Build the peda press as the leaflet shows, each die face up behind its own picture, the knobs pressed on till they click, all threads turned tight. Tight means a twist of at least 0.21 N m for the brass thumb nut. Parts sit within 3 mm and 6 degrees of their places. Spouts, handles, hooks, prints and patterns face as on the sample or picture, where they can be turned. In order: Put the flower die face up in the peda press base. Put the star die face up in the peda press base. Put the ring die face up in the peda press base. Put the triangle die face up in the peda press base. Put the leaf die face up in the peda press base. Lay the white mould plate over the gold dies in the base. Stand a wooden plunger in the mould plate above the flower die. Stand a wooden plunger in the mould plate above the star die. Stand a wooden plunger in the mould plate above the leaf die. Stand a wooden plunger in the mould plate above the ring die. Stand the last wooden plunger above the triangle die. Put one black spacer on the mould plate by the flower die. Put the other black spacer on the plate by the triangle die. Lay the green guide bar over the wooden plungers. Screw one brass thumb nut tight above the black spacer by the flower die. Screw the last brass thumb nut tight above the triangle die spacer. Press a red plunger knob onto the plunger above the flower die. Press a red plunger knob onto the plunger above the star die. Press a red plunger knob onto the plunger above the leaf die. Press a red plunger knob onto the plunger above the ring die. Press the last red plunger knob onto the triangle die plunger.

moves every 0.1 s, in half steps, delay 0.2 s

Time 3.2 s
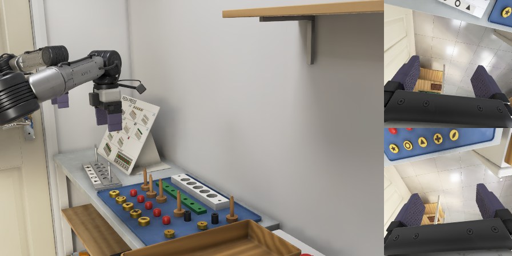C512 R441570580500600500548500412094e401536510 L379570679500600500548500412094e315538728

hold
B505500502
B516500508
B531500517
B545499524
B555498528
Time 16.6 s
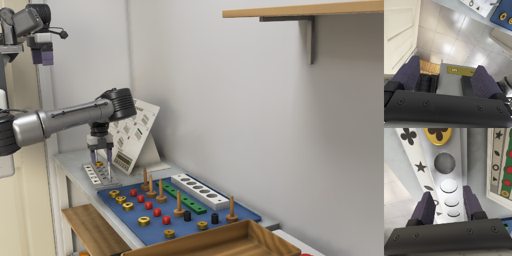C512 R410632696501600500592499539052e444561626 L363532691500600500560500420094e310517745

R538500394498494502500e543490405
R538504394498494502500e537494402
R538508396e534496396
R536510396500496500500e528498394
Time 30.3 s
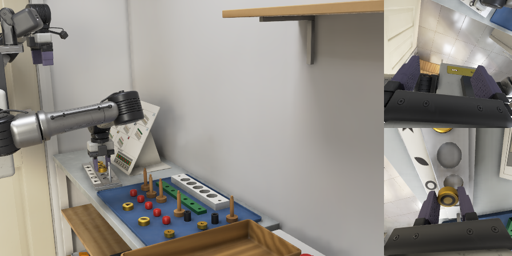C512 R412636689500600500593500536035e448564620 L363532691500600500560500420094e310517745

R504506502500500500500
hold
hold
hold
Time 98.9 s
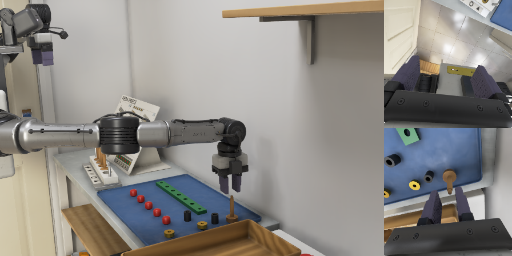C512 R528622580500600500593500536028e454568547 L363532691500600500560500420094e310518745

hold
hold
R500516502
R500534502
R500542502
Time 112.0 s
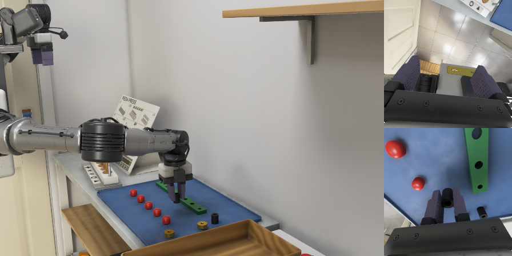C512 R484630602501600500593499536020e448565531 L363532691500600500560500420094e310517745

R439472590
R439474592
R441476592e523474572
R441478592
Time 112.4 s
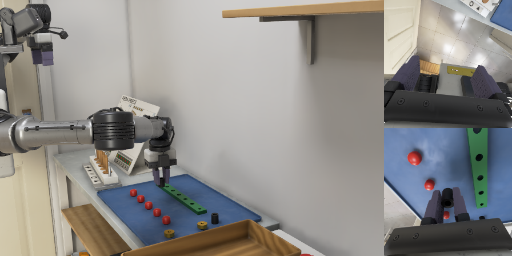C512 R471624621500600500593500536020e453562543 L363532691500600500560500420094e310517745

R441478592
R439480592
R437480592e511482591
R439480594e505476595
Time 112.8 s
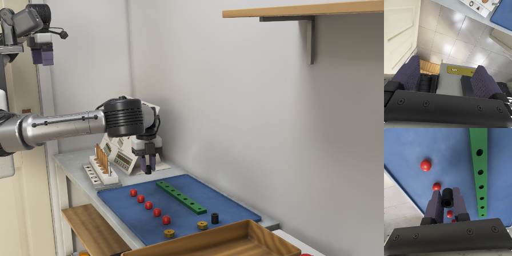C512 R458620641500600500593500536020e457558561 L363532691500600500560500420094e310517745

R441482594
R439484592
R439484592
R439486592e485486601
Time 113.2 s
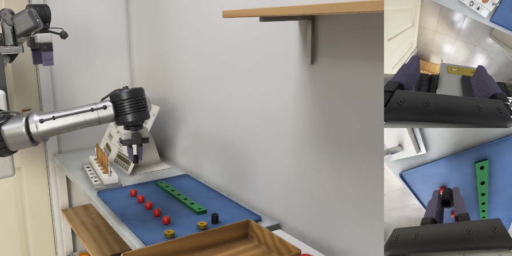C512 R445616661500600500593500536020e457554582 L363532691500600500560500420094e310518745

R439486594500500500500e479486601
R439486594e473490600
R439488592e467496598
R439488592e461496597
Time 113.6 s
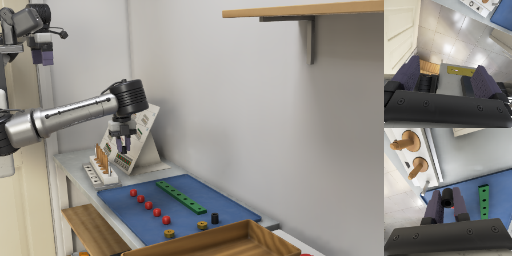C512 R432613681500600500593500536020e453551603 L363532691500600500560500420094e310517745

R439490592e457500593
R439492594e451502591
R439494594e443504592
R437496594
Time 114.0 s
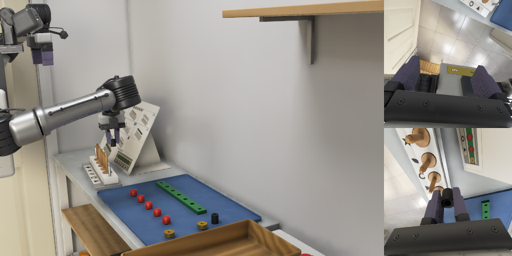C512 R419611701500600500593500536020e443551624 L363532691500600500560500420094e310517745

R437498594
R439502592
R441508590e420518576
R448514578
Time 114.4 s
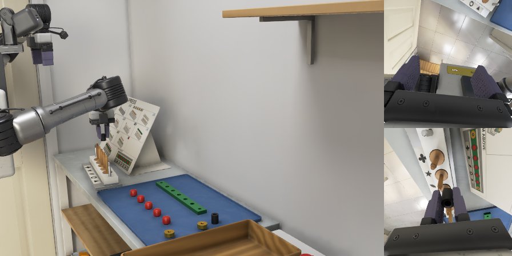C512 R406610720500600499593501536020e429555643 L363532691500600500560500420094e310517745

R459522563
R475524542
R488522523
R497516510
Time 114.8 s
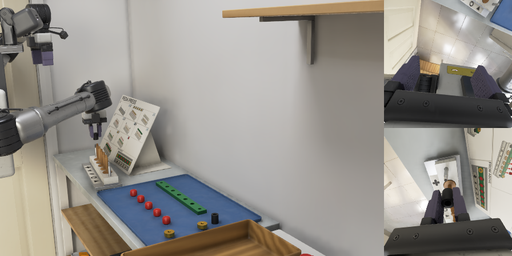C512 R396614734500600500593501536020e414560655 L363532691500600500560500420094e310517745

hold
hold
hold
R500506498
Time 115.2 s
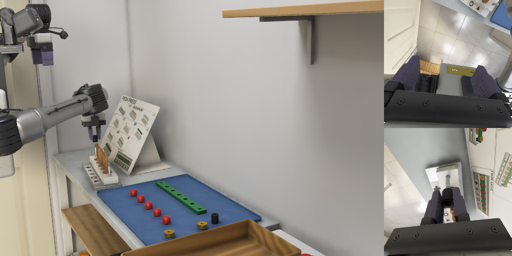C512 R396616735500600500593500536020e413561656 L363532691500600500560500420094e310517745

R500514498
R500520498
R500524500
R500536500
R500546500e498522504
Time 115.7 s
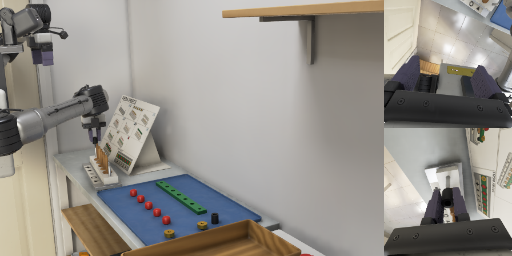C512 R396619735500600500593500536020e413564656 L363532691500600500560500420094e310517745

R500548500e496518504
R500540500e498520502
R500532500e498518502
R500522500e498512502
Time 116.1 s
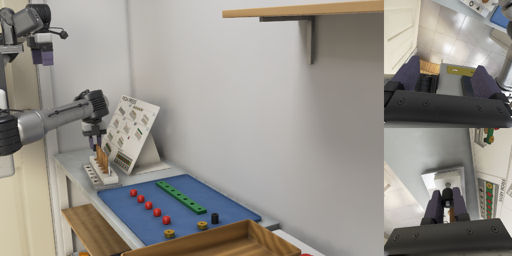C512 R396628735500600500593500536020e413568657 L363532691500600500560500420094e310517745

R500510500e500506498
hold
hold
R500500500500500500518
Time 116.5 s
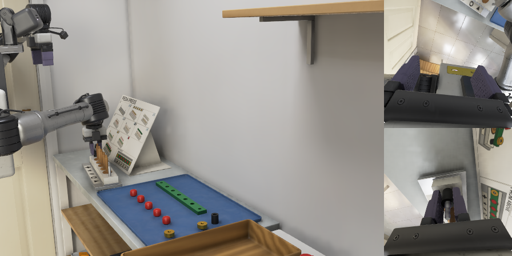C512 R396632735500600500593500536020e413570657 L363532691500600500560500420094e310517745

hold
hold
hold
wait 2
R500498500
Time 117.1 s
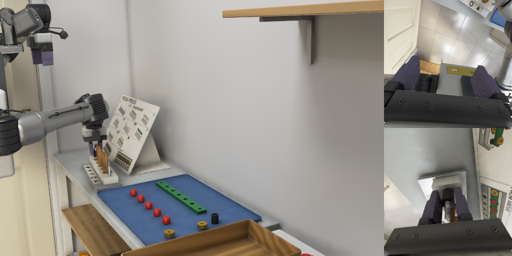C512 R396632735500600500593500536034e413570657 L363532691500600500560500420094e310517745

R500488500
R500470500
R502444498
R509422491
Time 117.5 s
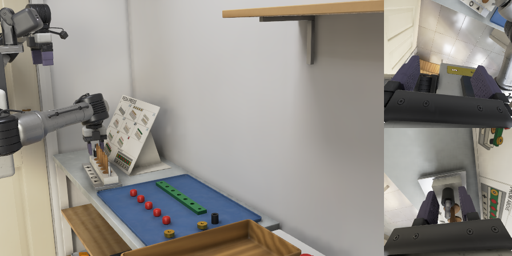C512 R396631735500600500593500536038e413568657 L363532691500600500560500420094e310517745

R527420466e543442465
R546430441500498500500e566442445
R560448422e577450431
R566466415
